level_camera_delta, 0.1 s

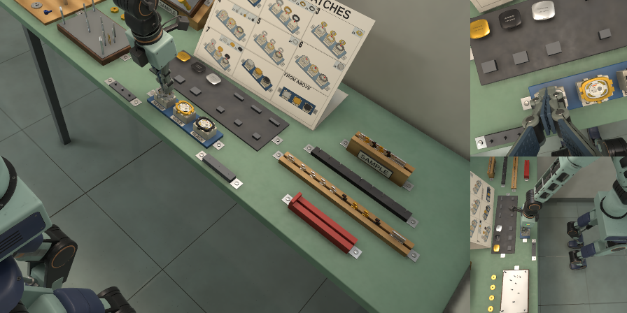R -94 735 798, 17 97 20, 74 0 -67, 0. Base. Camera 1616, 8 78 62, 99 -11 0

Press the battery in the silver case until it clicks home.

R501496500500500500501 B500500500
